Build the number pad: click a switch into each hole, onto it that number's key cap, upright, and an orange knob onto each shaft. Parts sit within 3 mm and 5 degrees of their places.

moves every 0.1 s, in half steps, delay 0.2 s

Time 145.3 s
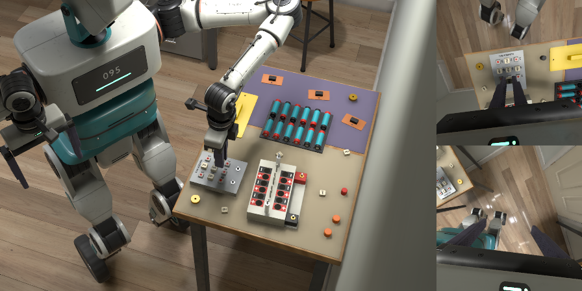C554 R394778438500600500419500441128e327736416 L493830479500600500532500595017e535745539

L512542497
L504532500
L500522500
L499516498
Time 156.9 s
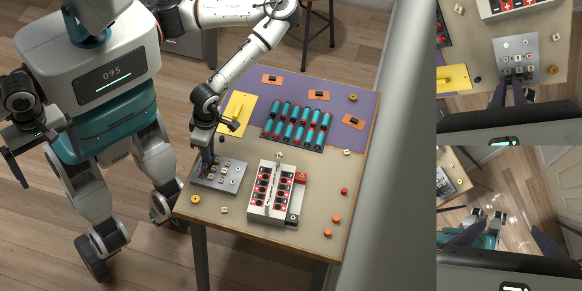C554 R394778438500600500419500441128e327736416 L483843491500600500468500405017e534742535

L500498500500500500503
hold
hold
hold
hold
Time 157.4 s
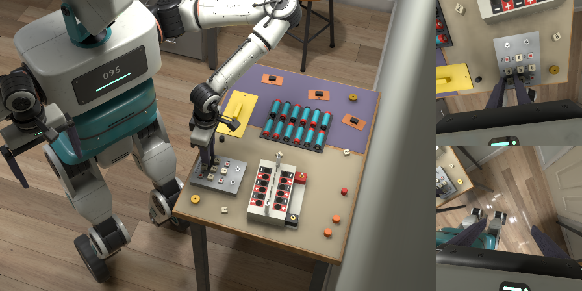C554 R394778438500600500419500441128e327736416 L483843491500600500468500405020e534742536

hold
hold
L500500500
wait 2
L500478500
L505458501
L527458510500496500500
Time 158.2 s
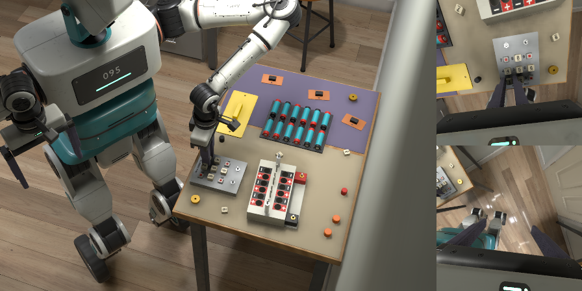C554 R394778438500600500419500441128e327736416 L483841491500600500468500405020e533741536

L555468518500490500507
L577478519500486500500
L590488518500486500500e507536589
L596494516502486499500e504536580
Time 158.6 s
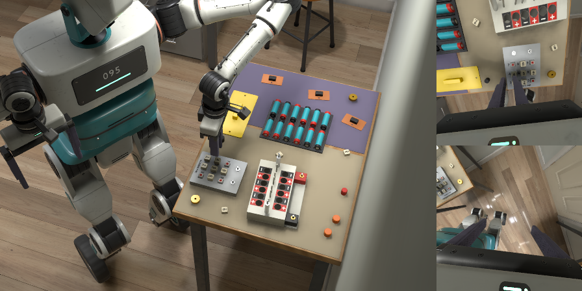C554 R394778438500600500419500441128e327736416 L494833494500600500474500403027e535741552

L600498514502484499500e497524565
L600498507499486498500e495524550
L600498507499486498500e495526538
L598500508502484499500e497520530
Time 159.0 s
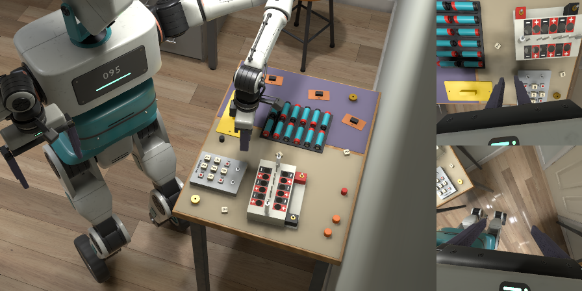C554 R394778438500600500419500441128e327736416 L516832496499600500485499401027e535748568

L599502505502484499500e498512513
L600502503501486497500e500506507
L600502503501486497500e501500497
L600504503501486497500
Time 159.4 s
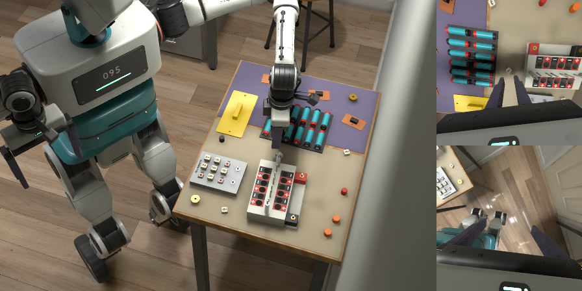C554 R394778438500600500419500441128e327736416 L538832498499600500496500400027e534751572

L598504499499486498500
L598506499499484498500
L599506501499484498500
L598508499501486497500
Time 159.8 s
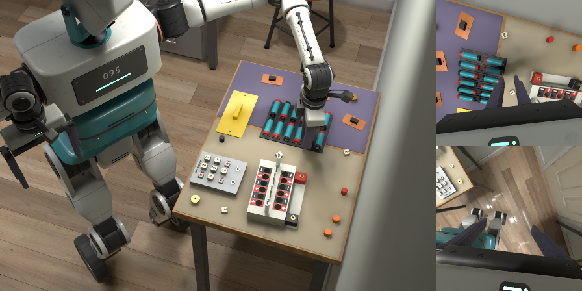C554 R394778438500600500419500441128e327736416 L560833498499600500508500400027e535751568

L596510500501486497500
L582510500499488498500
L563510499499490498500e504504460
L539508500501494497500e504500467
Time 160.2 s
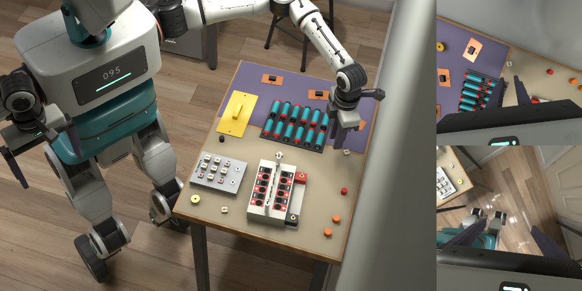C554 R394778438500600500419500441128e327736416 L580835499499600500518500402027e537753558

L522504498501496497500
L510502501
hold
L500500500
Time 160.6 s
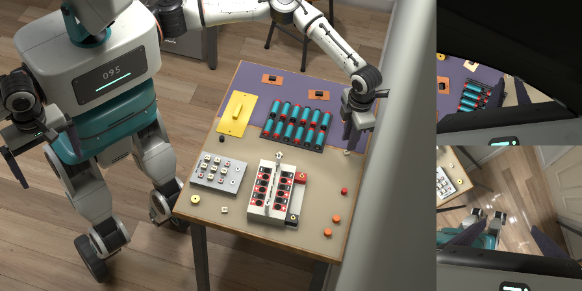C554 R394778438500600500419500441128e327736416 L586836499500600500522500402027e537753554

hold
L500504500
L499528498
L499552498
L501552497
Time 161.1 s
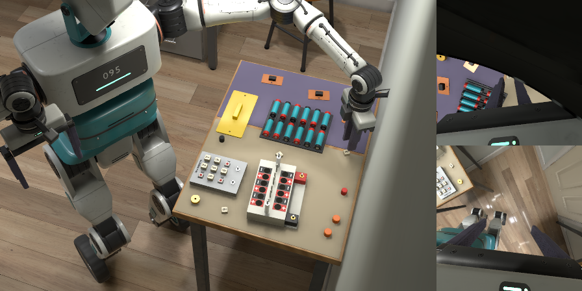C554 R394778438500600500419500441128e327736416 L586837499500600500522500402027e537754553

L500538500
L500520500
L500508500
L500502500
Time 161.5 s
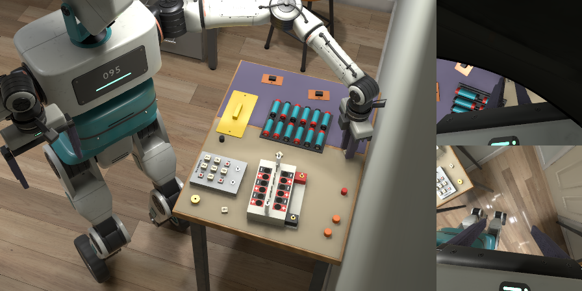C554 R394778438500600500419500441128e327736416 L586847499500600500522500402027e537758552

hold
hold
L500500500500500500473
hold
hold
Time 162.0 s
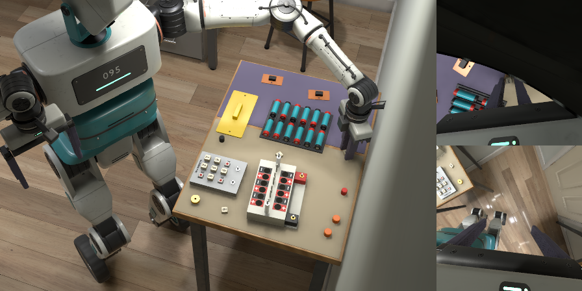C554 R394778438500600500419500441128e327736416 L586848499500600500522500402027e537758552

hold
hold
hold
L500480500
L496458500500504500500
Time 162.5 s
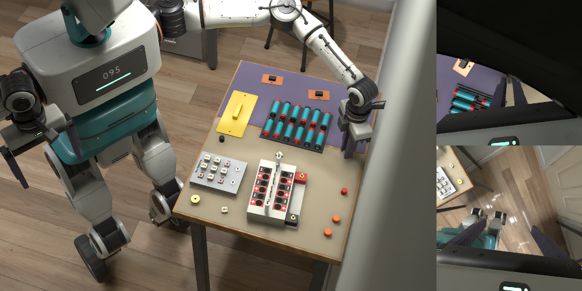C554 R394778438500600500419500441128e327736416 L586848498500600500522500402017e537758552

L476454503500528500500e498474527
L448462503500554500500e497476542
L429470506501572502500e493482554
L417476506501580502500
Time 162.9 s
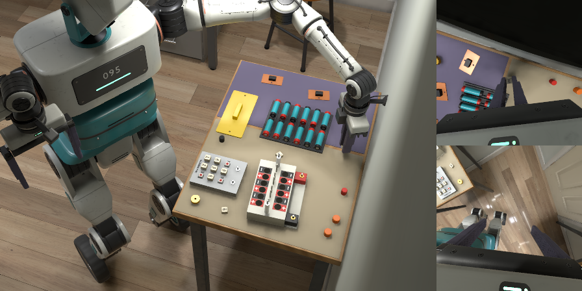C554 R394778438500600500419500441128e327736416 L580839499501600500501500400017e537753558

L410480503501582502500
L409482501501582502500
L411486500501582502500
L411488500501584502500
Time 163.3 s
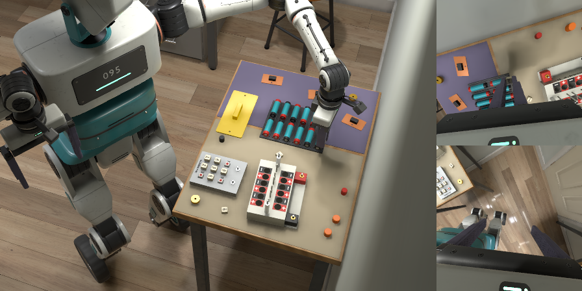C554 R394778438500600500419500441128e327736415 L561834500501600500442500419017e535752569

L410488498501584502500e495492515
L409488497501582502500
L408488495501582502500
L410490494501582502500
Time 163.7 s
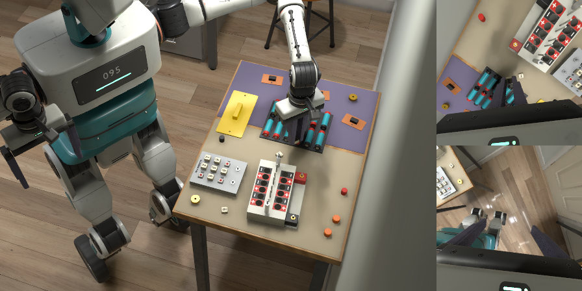C554 R394778438500600500419500441128e327736416 L541831499501600500405501470017e534752573

L410492491501582502500
L411492488501582502500
L412492486501582502500e506482468
L410492482499582503500e505478455
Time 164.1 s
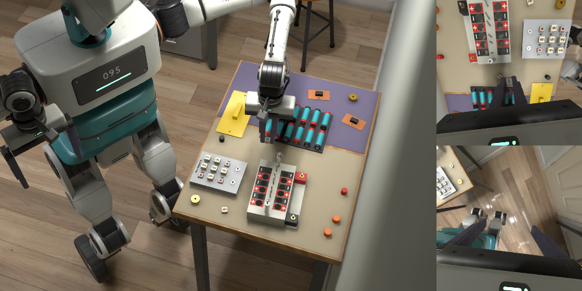C554 R394778438500600500419500441128e327736416 L521829497501600500405501532017e535751570

L412492478499582503500e506478448
L413494476501582502500e505478434
L417496466500582500500e502482419
L420498460498582501500e496482412
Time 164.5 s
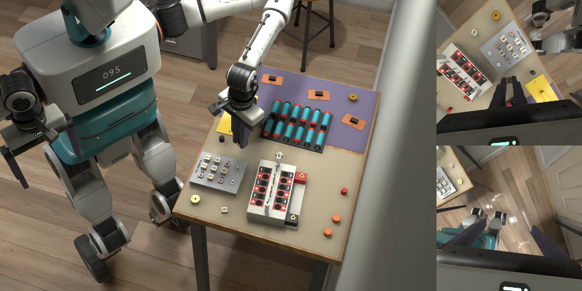C554 R394778438500600500419500441128e327736416 L502827493501600500443500582017e536746558

L423500451499582503500e489484404
L432504445499580503500e484492404
L447508450498568501500e480498416
L458512462498554501500
